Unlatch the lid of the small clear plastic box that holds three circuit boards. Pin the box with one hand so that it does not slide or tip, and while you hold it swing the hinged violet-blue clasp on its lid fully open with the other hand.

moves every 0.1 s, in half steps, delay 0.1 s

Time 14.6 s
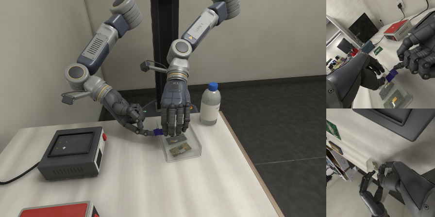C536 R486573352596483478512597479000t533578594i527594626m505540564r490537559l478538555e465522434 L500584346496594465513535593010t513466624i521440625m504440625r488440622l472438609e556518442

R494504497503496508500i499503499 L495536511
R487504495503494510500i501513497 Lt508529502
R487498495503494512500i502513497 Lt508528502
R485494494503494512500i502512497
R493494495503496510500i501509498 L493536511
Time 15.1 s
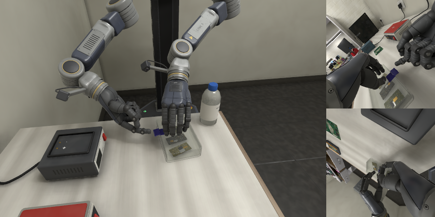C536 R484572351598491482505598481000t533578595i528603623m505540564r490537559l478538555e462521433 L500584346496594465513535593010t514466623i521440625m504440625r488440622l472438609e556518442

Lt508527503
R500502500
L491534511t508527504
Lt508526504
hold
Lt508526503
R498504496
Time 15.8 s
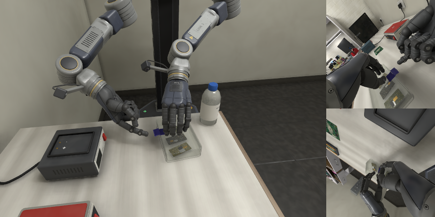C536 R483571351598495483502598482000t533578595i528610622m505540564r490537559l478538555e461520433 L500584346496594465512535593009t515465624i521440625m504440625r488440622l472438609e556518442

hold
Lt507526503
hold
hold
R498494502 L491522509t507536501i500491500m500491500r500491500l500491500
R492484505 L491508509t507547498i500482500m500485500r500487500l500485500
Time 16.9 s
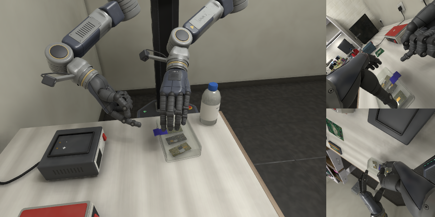C536 R478561354598495483502598482000t533578595i528610622m505540564r490537559l478538555e466512432 L501572350495594466513534593096t522532614i521399626m504402627r487402623l472403606e564510441

R484454518 L521432530t493482509r500491499l500493496e543454503
R486462516 L517444524t495488505l500495497
R487470511 L512456521
R491478509 L510470515t499497501
R495488507 L505480511
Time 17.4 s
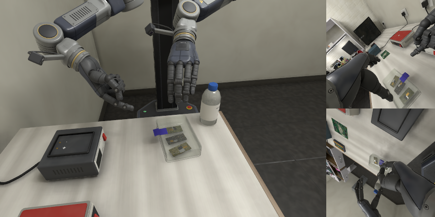C536 R474552357598495483502598482000t533578595i528610622m505540564r490537559l478538555e468507432 L505558356495594466513534593096t516513623i521394624m504394626r487393622l473398604e574500443

R498494504
L500498504
L500500502
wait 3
R502498504 L500498504
R503496506
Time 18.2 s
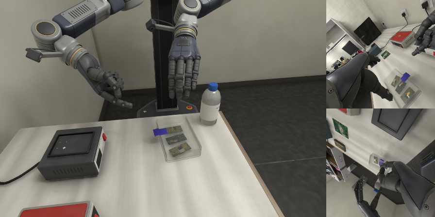C536 R474551357598495483502598482000t533578595i528610622m505540564r490537559l478538555e468506432 L505557356495594466513534593096t515513623i521394624m504394626r487393622l473398603e574500443

L502498504
hold
hold
hold
hold
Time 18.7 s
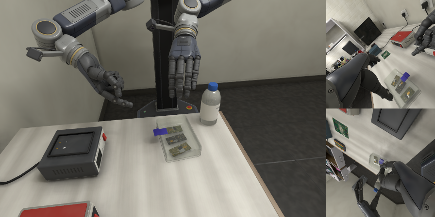C536 R474551358598495483502598482000t533578595i528610622m505540564r490537559l478538555e469506432 L506557356495594466513534593096t515513623i521394624m504394626r487393622l473398603e575500443

hold
hold
hold
hold
hold
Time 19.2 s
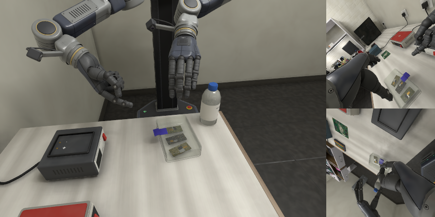C536 R474551358598495483502598482000t533578595i528610622m505540564r490537559l478538555e469506432 L506557356495594466513534593096t515513623i521394624m504394626r487393622l473398603e575500443

done
